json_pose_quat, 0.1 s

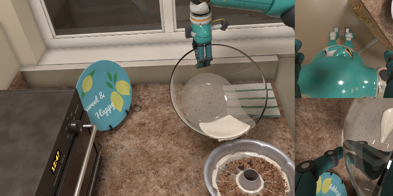R 301 -662 1178, 0 -1 -100, 44 90 -1, 0, tips 0 -6 144, 12 8 146, -12 8 146. L 303 -25 1296, 0 0 -100, 0 -100 0, 126, tips 0 75 145, 12 -74 147, -12 -74 147. Camera 905 -98 1778, -42 -62 -66, -76 64 -11
{"right": {"position": [0.301, -0.662, 1.178], "rotation": [0.000, -0.229, -0.974, 0.007], "gripper": 0.000, "thumb": [0.000, -0.006, 0.144], "index": [0.012, 0.008, 0.146], "middle": [-0.012, 0.008, 0.146]}, "left": {"position": [0.303, -0.025, 1.296], "rotation": [0.000, 1.000, 0.000, 0.000], "gripper": 0.126, "thumb": [0.000, 0.075, 0.145], "index": [0.012, -0.074, 0.147], "middle": [-0.012, -0.074, 0.147]}}

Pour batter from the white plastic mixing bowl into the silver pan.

{"right": {"position": [0.299, -0.661, 1.178], "rotation": [-0.001, -0.232, -0.973, -0.005], "thumb": [0.000, 0.015, 0.132], "index": [0.012, -0.008, 0.137], "middle": [-0.012, -0.009, 0.137]}, "left": {"position": [0.303, -0.024, 1.296]}}
